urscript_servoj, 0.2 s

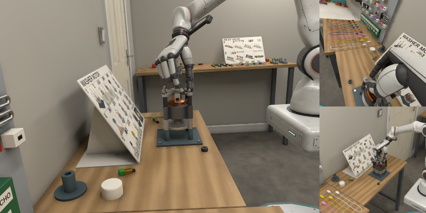R joints 18 9 111 24 78 -100, 523 26 995, -24 25 -94, 71 70 0, 6, tips 22 47 177, 22 87 179, 9 62 106, -14 57 94, -31 56 84. Torso joints 470. Base. Camera 599 871 1165, 2 -96 -27, -100 0 -6
servoj([0.3160, 0.1486, 1.9457, 0.4234, 1.3670, -1.7456])
rq_move(244)
set_thumb([0.022, 0.047, 0.177])
set_index([0.022, 0.087, 0.179])
set_middle([0.009, 0.062, 0.106])
set_ring([-0.014, 0.057, 0.094])
set_little([-0.031, 0.056, 0.084])
set_torso([0.470])
set_base([0.000, 0.000, 0.0000])

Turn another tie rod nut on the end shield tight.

servoj([0.2580, 0.1273, 1.9693, 0.4518, 1.3164, -1.6922])
set_thumb([0.021, 0.046, 0.176])
set_index([0.022, 0.085, 0.177])
set_middle([0.009, 0.062, 0.105])
set_little([-0.030, 0.056, 0.084])
set_base([0.000, 0.000, -0.0010])
